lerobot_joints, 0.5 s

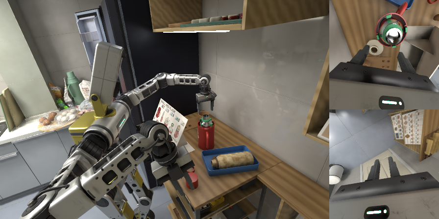R joints 130 70 -105 113 95 -93 111, 425 -331 1183, 34 -6 -94, 89 35 30, 25. L joints 109 44 -111 65 -75 90 -54, 547 343 1084, 0 0 -100, -95 -31 0, 80. Torso joints 467. Base. Camera 455 -671 1630, -16 88 -46, 99 12 -12
{"right_j1.pos": 130.4, "right_j2.pos": 70.2, "right_j3.pos": -105.4, "right_j4.pos": 112.9, "right_j5.pos": 95.4, "right_j6.pos": -93.5, "right_j7.pos": 111.3, "right_grip.pos": 22, "left_j1.pos": 109.2, "left_j2.pos": 43.9, "left_j3.pos": -110.7, "left_j4.pos": 64.7, "left_j5.pos": -74.6, "left_j6.pos": 89.5, "left_j7.pos": -53.8, "left_grip.pos": 73, "t1.pos": 467.1, "forward.pos": 0.0, "left.pos": 0.0, "turn_left.pos": 0.0}

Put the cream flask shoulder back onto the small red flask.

{"right_j1.pos": 130.4, "right_j2.pos": 70.2, "right_j3.pos": -105.4, "right_j4.pos": 112.9, "right_j5.pos": 95.3, "right_j6.pos": -93.5, "right_j7.pos": 111.3, "right_grip.pos": 22, "left_j1.pos": 101.5, "left_j2.pos": 47.8, "left_j3.pos": -115.0, "left_j4.pos": 57.2, "left_j5.pos": -74.3, "left_j6.pos": 80.6, "left_j7.pos": -50.5, "left_grip.pos": 73, "t1.pos": 467.2, "forward.pos": 0.0, "left.pos": 0.0, "turn_left.pos": 0.0}
